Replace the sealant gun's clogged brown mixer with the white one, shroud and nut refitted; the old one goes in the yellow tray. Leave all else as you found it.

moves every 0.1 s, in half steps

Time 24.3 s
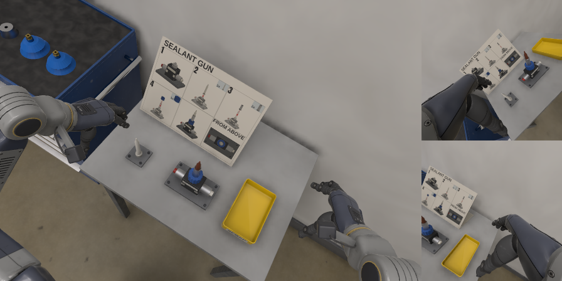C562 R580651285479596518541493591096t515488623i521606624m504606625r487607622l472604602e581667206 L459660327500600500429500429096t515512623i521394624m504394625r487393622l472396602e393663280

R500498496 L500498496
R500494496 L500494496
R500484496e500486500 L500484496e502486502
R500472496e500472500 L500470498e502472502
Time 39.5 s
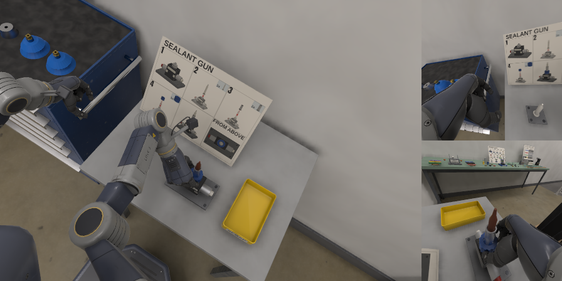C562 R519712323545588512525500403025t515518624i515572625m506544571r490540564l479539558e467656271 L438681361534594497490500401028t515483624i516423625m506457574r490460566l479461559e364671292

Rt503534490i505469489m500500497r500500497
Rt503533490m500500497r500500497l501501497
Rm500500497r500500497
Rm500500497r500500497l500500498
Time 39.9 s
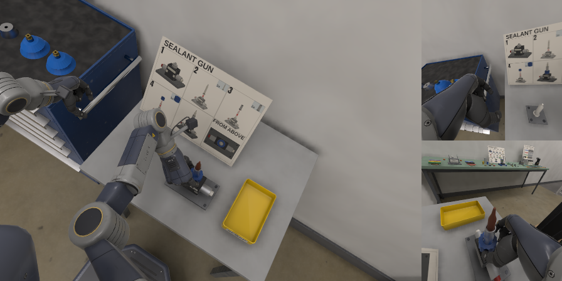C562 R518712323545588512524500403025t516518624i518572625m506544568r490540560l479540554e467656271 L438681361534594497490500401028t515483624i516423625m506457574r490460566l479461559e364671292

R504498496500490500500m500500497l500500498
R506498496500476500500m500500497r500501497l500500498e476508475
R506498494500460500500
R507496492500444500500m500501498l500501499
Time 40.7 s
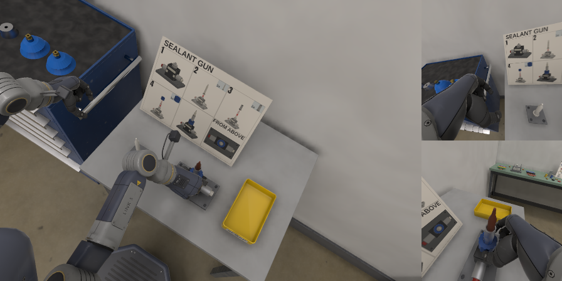C562 R520712322524589540585501447025t516519624i518572625m506545563r490541557l478541551e455669243 L438681361534594497490500401028t515483624i516423625m506457574r490460566l479461559e364671293

R510500495500410500500t502532490r500502499l500501499e510550407
R510500497500410498500e525548426
R510498499500414498500e541550443
R510498499500418498500e562556458
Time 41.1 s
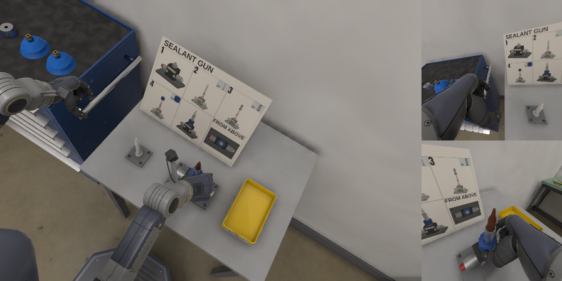C562 R521712322490588546598501519025t515519624i519572625m506545562r490543556l478542551e460680226 L438681361534594497490500401028t515483624i516423625m506457574r490460566l479461559e364671293

R508498502502420498500t504532491e576558473
R508498503502422500500e593556486
R506496504500424500500e604548500
R504498504500428500500
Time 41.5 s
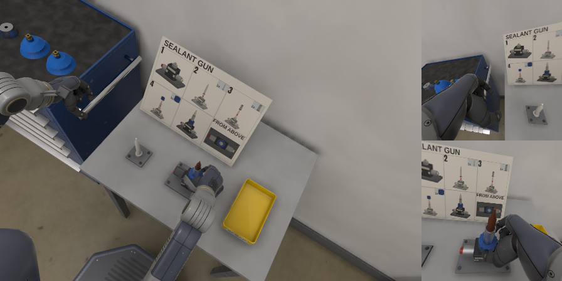C562 R522712323467589533571500570025t516518624i518572625m506545562r490543556l478542551e480692223 L438681361534594497490500401028t515483624i516423625m506457574r490460566l479461559e364671292

R502500504502434500500
R500500504502436502500
R498498504500430502500e514484591
R498498506500424500500
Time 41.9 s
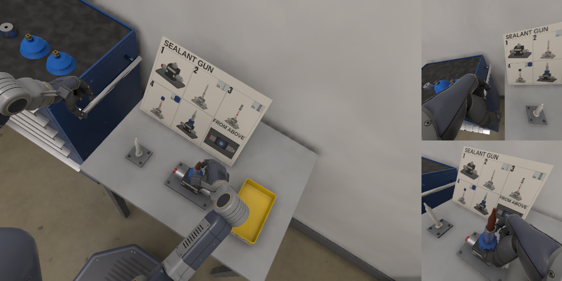C562 R522712323455588512528501596025t516519624i518573626m506545562r490543556l478542551e488692236 L438681361534594497490500401028t515483624i516423625m506457574r490460566l479461559e364671292

R496498506502418500500
R494498506502414500500
R494498506500410500500t505532490e560452596
R494498506500410500500t504527493i501472491
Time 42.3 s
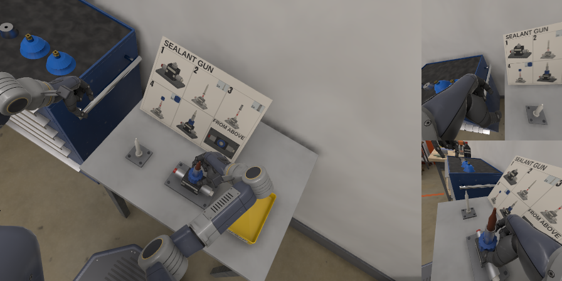C562 R522711325457588483463500593025t516519624i518573626m506545562r490543556l478542551e499684258 L438681361534594497490500401028t515483624i516423625m506457574r490460566l479461559e364671292

R494498500500440502500t502512498i500488498
Rt499500500i500501500
Rt499498500i502502500
R500498494t499497500i501502500
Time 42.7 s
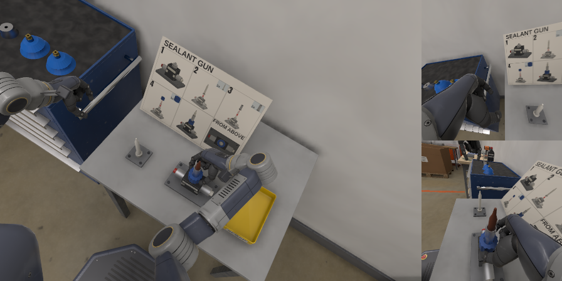C562 R521711324460588475447500585028t516517625i518576626m506545562r490543556l478542551e505680264 L438681361534594497490500401028t515483624i516423625m506457574r490460566l479461559e364671292

Rt500496500i501503500
Rt500493500i499507500m500499504r500498504l500499503
Rt500495500i498508500m500499506r500499503
Ri498504500r500498507l501498506
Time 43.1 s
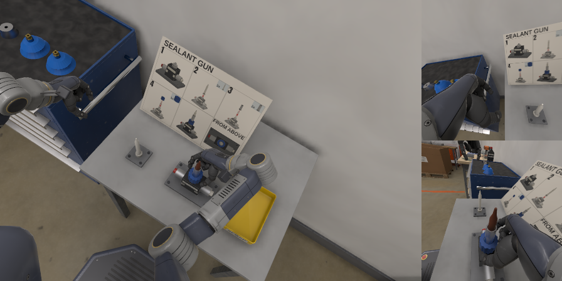C562 R521711324460588475447500585038t515511625i517583626m506544567r490542559l478541553e505680264 L438681361534594497490500401028t515483624i516423625m506457574r490460566l479461559e364671292

R500498498500504500500t499500500i498500500m500500506l500499503
R498500494500538500500t500501500m500500506r500500504
R495500490500578498500r500500502l501499503
R497500486500594498500m500500503r500500502e426548408
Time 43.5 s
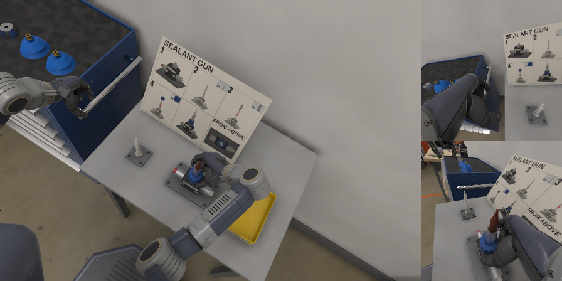C562 R521711324454588492484501599036t515512625i515582626m506544573r490541564l478539557e498685257 L438681361534594497490500401028t515483624i516423625m506457574r490460566l479461559e364671292

R499498486502596500500e435542396
R501500488500588500500r500500502l500500502e455536389
R501500490500580500500r500499501e477528393
R500500494500576502500e490520404
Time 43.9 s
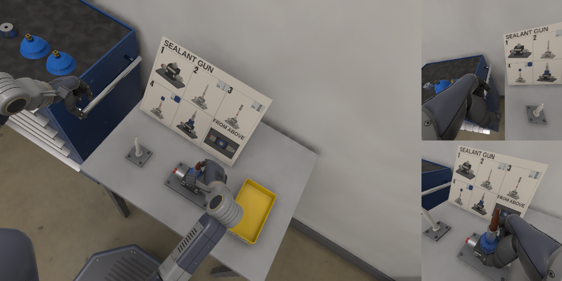C562 R521712323458589519541501591036t515512625i515582626m506544574r490541566l479539560e488693233 L438681361534594497490500401028t515483624i516423625m506457574r490460566l479461559e364671292

R498498494502574502500e489510423
R494498494502572500500
R492498495500574500500
R490500495498578500500e416468503
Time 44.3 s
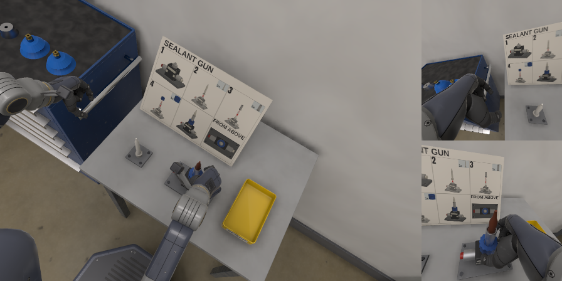C562 R522711323475588540584500555036t515512625i515582626m506544574r490540566l479539560e481693221 L438681361534594497490500401028t515483624i516423625m506457574r490460566l479461559e364671292

R488504495498580502500e443474514
R488504497498586502500e460476531
R492502497498592500500e444460560
R492500498500598500500
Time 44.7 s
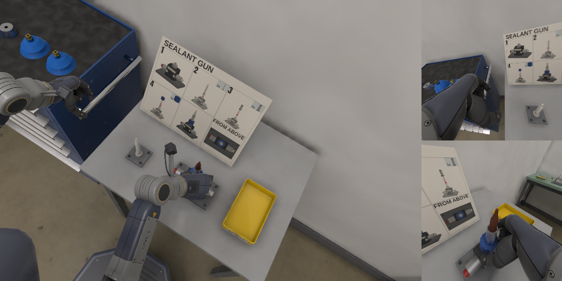C562 R521712323507588546599500484036t515512625i515582626m506544574r490540566l479539560e468686228 L438681361534594497490500401028t515483624i516423625m506457574r490460566l479461559e364671293

R488498501500600500500
R490496503498600500500
R494496504500602500500t500502500i500498500e492410635
R496496506500602500500t500510500i500490500
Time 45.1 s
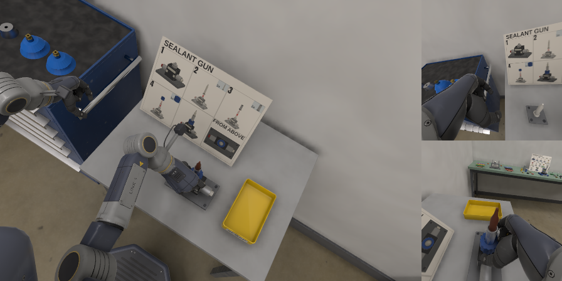C562 R520712323538588528559500419035t515513625i515581626m506544574r490540566l479539560e461669252 L438681361534594497490500401028t515483624i516423625m506457574r490460566l479461559e364671293

R496496506500598500500t500511500i500489500
R500494504500564500500t500502499i500498499
R502496500500524500500t501511498i501489498m500500498r500501498l500500498
Rt503522495i503477494m500500497r500500497l501500497
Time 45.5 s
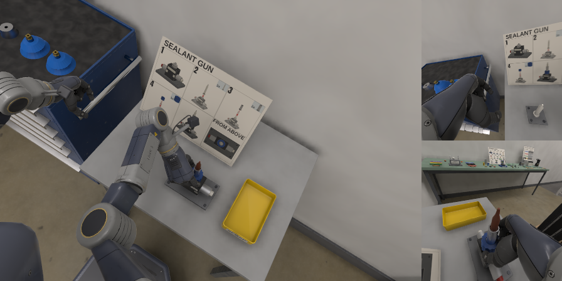C562 R520711324546588511525499403026t515519624i515575625m506544573r490540565l479539559e470658271 L438681361534594497490500401028t515483624i516423625m506457574r490460566l479461559e364671292

R500498494502496502500t503531491i504469490m500500497
R500498492502466502500i503471491m500500497r500500497l501501497e463520460
R502500492500432500500t502533490i503470490m500500497r500500497
R503498490500414500500m500500497l501500498
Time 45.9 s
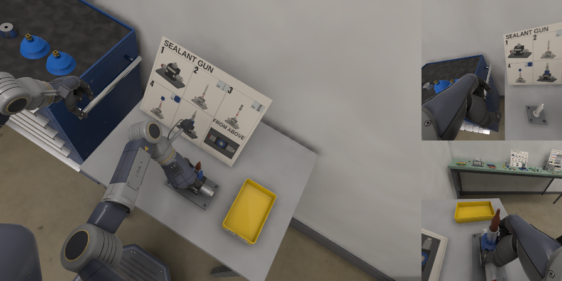C562 R520712323539588526555500417024t516519624i515573625m506544569r490540561l479540555e463663261 L438681361534594497490500401028t515483624i516423625m506457574r490460566l479461559e364671292

R503498490500408500500t502531491i504471491m500500497r500500497l500500498e471570384
R505500490500408500500t501529491i504473492m500500497l500500498e491564386
R505500492500410500500t501527492i504475493m500500497r500501497l500500498
R508500494500410500500t500526493i503476494m500500497l500501498
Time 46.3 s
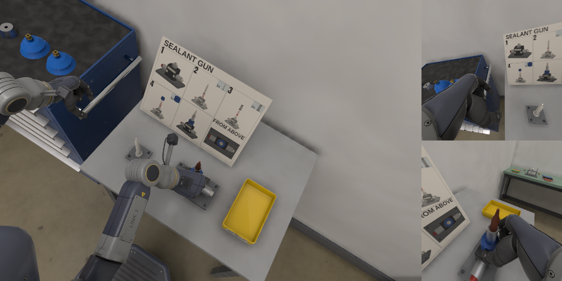C562 R520712323513588545596501471024t517519624i516574625m506544566r490540558l479540553e461678237 L438681361534594497490500401028t515483624i516423625m506457574r490460566l479461559e364671292

R508500496500408500500i502476494m500500497r500501498
R510498497500410498500m500501498
R510498499500412498500t500525494i502476494r499501499l500501499
R508498500500414500500t499524494i502477494m500501499
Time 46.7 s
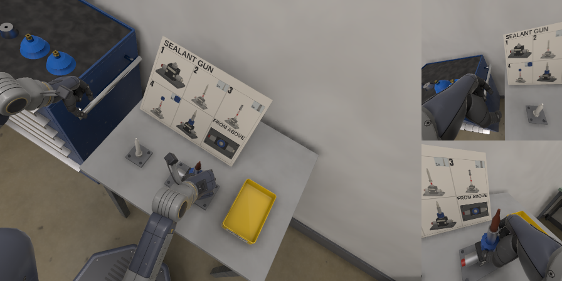C562 R521711323483589543593500537025t516519624i515574625m506545563r490541557l478541552e475690222 L438681361534594497490500401028t515483624i516423625m506457574r490460566l479461559e364671292

R508498500500416500500
R508498502500418502500t500523494i503478494r500501499
R506500500500422502500i503479495
R506500502500424500500r500501499
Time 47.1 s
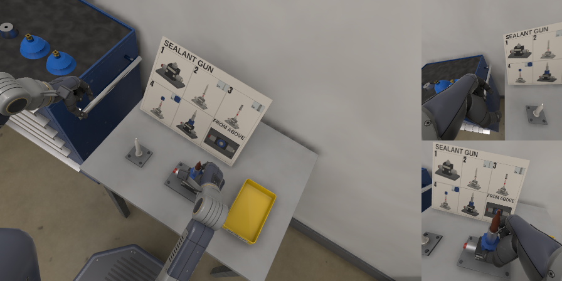C562 R521711324461589525556501583025t516519624i516574625m506545562r490542556l478541551e490695224 L438681361534594497490500401028t515483624i516423625m506457574r490460566l479461559e364671292

R504500504500420500500t500524494i502478494
R504500504502416502500t500526493i502476493e511472616
R502500506502414502500
R502498506502412502500
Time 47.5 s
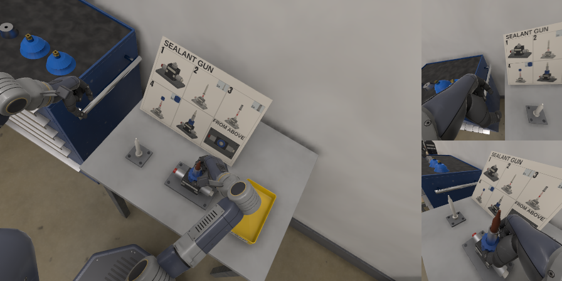C562 R520711324453588497496501600025t516519624i514573625m506545562r490543556l478541551e493690247 L438681361534594497490500401028t515483624i516423625m506457574r490460566l479461559e364671292

R502498506500408500500i504477494
R500498506500412500500t500522495i503481496
R502498502500446500500t500508499i501493499
R504498500502482500500t500499500i499501500
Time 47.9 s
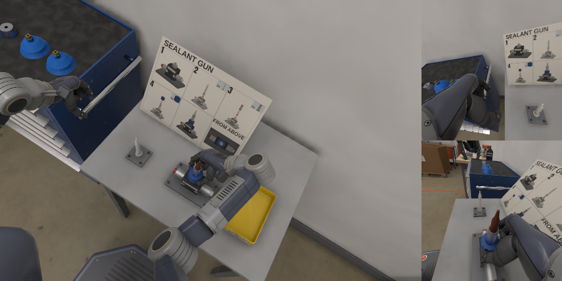C562 R520711324460588475448501585027t517518624i515573625m506545562r490543556l478541551e505681263 L438681361534594497490500401028t515483624i516423625m506457574r490460566l479461559e364671292

Rt499498500i499502500
Rt499497500i500503500
Rt499497500i500504500
Rt499495500i500507500m500499505r500498503l500499503
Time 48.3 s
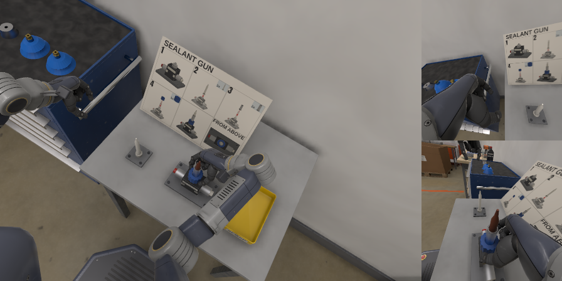C562 R521711324460589476448500585032t516514625i514577625m506545563r490543556l478541551e505681263 L438681361534594497490500401028t515483624i516423625m506457574r490460566l479461559e364671292

Ri500505500m500499506r500498506
Rt499498500i501503500m500500506r500498506l501497504
R500498496500518500500m500500506r500500503l501499505e481506491
R500498492498558502500m500500505r500500502
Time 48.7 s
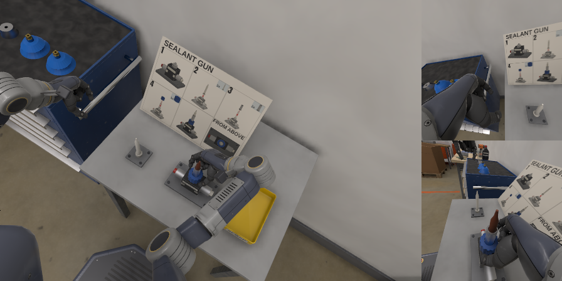C562 R521711325458588480458500591037t515511625i515581625m506544571r490540562l479539557e503682262 L438681361534594497490500401028t515483624i516423625m506457574r490460566l479461559e364671292

R499500488498590502500m500499505r500500502
R501500484500600500500r500499503l500500502e433548394
R501498486500596500500r500500502e449540383
R501498488500588500500r500500502e473532383
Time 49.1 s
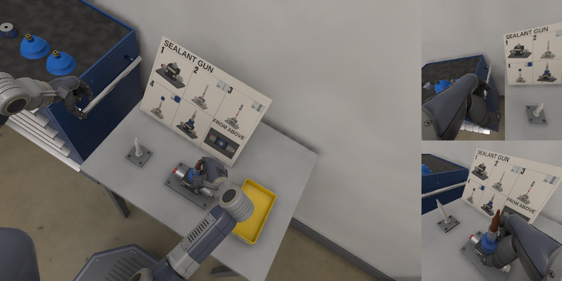C562 R521711323455588513530501595036t515511625i515582625m506543574r490540565l479539559e490692240 L438681361534594497490500401028t515483624i516423625m506457574r490460566l479461559e364671292

R500500492500582500500
R498500494500578500500
R496498494500576500500e500508438
R494498494502576500500
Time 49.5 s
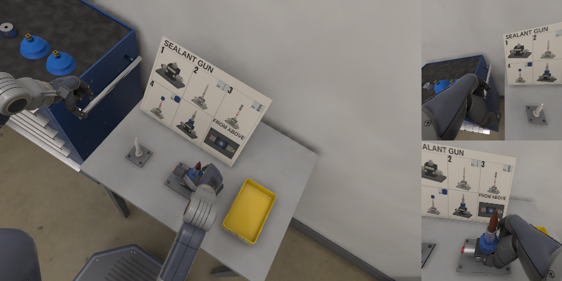C562 R521711323468589534574501568036t515511625i515582625m506543574r490540566l479539559e490696220 L438681361534594497490500401028t515483624i516423625m506457574r490460566l479461559e364671292

R490500495500580500500e458488495
R488502495498584502500e455484519
R488502495498590502500e453482545
R492502497498598500500e430466570
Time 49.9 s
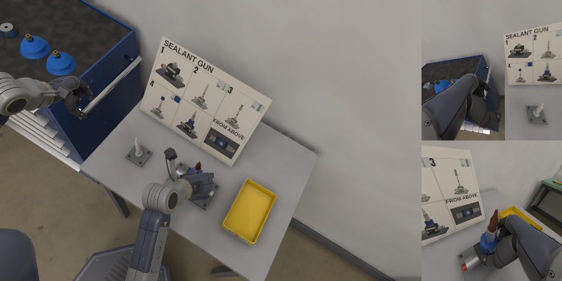C562 R521711323499588547600501501036t515511625i515582625m506543574r490540566l479539559e482693223 L438681361534594497490500401028t515483624i516423625m506457574r490460566l479461559e364671292

R492500498498602500500
R490498501498602500500
R490498503498600500500e441412622
R492498504500600500500t500503500i500496500e472406630
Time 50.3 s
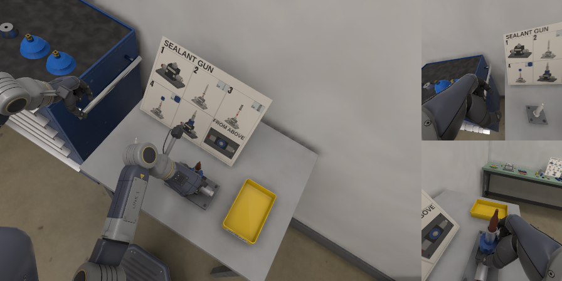C562 R520711323531589534573500431036t515511625i515582625m506543574r490540566l479539559e466678245 L438681361534594497490500401028t515483624i516423625m506457574r490460566l479461559e364671292

R494496506500600500500t500511500i500488500e510408634
R498496506500596500500t500511500
R500496502500560498500t500503500i500497500
R502496498500520500500t501511498i501489498m500500498r500500498l500500499
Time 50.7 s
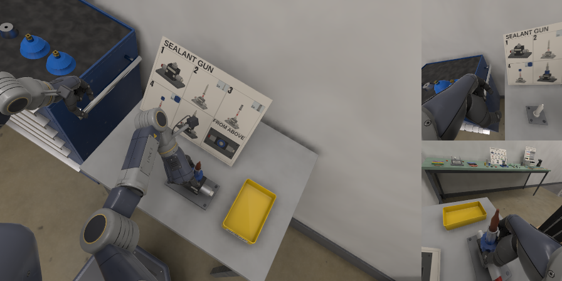C562 R520711323546588511526499403027t514517625i515575625m506543574r490540566l479539559e471662269 L438681361534594497490500401028t515483624i516423625m506457574r490460566l479461559e364671293

Rt503523494i503477493m500500497r500500497l501500497
R498498494500494502500t504530492i504471491m500500497
R500498492500464500500t504529492m500500497r500500497
R502498492502430500500t503533491i504470491m500500497r500500497l501500498e456560411
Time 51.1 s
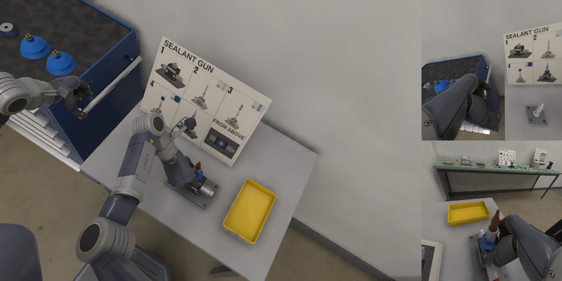C562 R520711323542589520543500410025t515519624i515573625m506543571r490540562l479539556e469665265 L438681361534594497490500401028t515483624i516423625m506457574r490460566l479461559e364671292

R503498490502412500500m500500497l501500498e465572388
R505498490500408500500t502531491i503470491m500500497r500500497l500500498
R507498492500410500500t502529491i503472491m500500497l500500498
R508498494500410500500t501527493i503475493m500500497r500501497l500500498
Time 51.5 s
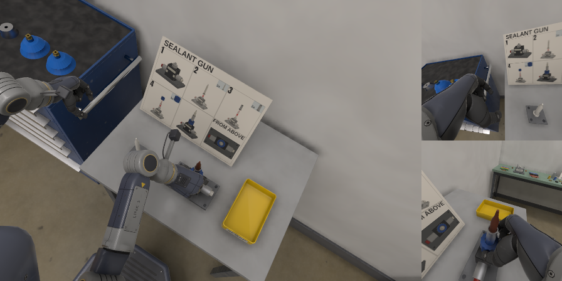C562 R520711323519589542590500457025t516519625i514573625m506543567r490540559l479539554e466681241 L438681361534594497490500401028t515483624i516423625m506457574r490460566l479461559e364671292

R506500494500410500500t501525494i504478494m500500497l500501498
R508498496502410500500t501523495i503479495m500500497
R510496499502408502500t500522495i502479495m500501498r500501499l500501499e622556430
R508498500500408502500t500521495i502480495l500501499e629542444
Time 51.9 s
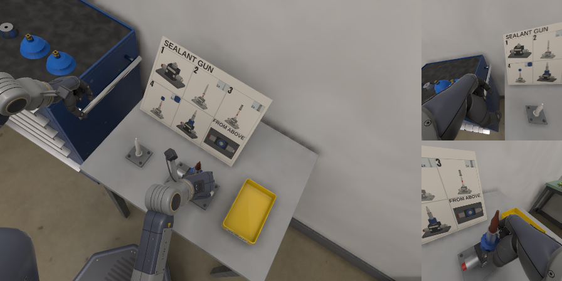C562 R521711323492589546599500516025t515518625i515573625m506544564r490541557l479540552e486694222 L438681361534594497490500401028t515483624i516423625m506457574r490460566l479461559e364671292

R506500500500412502500m500501499r499501499
R504500500500416502500m500501499r499501499l500501499
R504500500500418502500e519502515
R504500500500420502500t501523494i503477494r500502499e503498544
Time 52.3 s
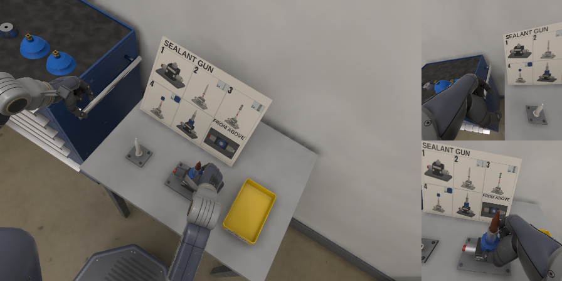C562 R521711323464589528563501577025t515519624i515574625m506545562r490542556l478542551e498697219 L438681361534594497490500401028t515483624i516423625m506457574r490460566l479461559e364671292

R504500502500420502500t502524494i504476493
R502500504502418502500t502525494i504475493
R500500504502414502500i503474493
R500498506500410502500t502526493i502473492
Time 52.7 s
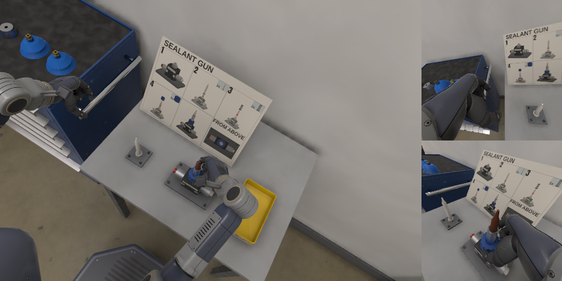C562 R521711324454588506514501599025t514519624i516574625m506545562r490543556l478542551e497693240 L438681361534594497490500401028t515483624i516423625m506457574r490460566l479461559e364671292

R498498506500410502500t503526493
R498498504502410500500i504474493
R498498502502424500500t502517497i503484497
R500498500500460500500t500503500i501498500
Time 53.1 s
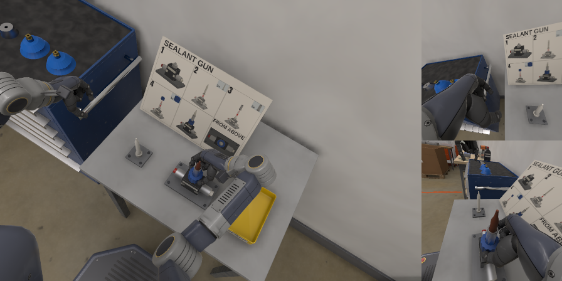C562 R521711324459588475448500585026t515518624i515573625m506545562r490543556l478542551e507684260 L438681361534594497490500401028t515483624i516423625m506457574r490460566l479461559e364671292

Rt499499500i499501500
Rt499498500i499503500
Rt499497500i499504500
R502498496500502500500t500494500i500506500m500499502r500499501l500499501
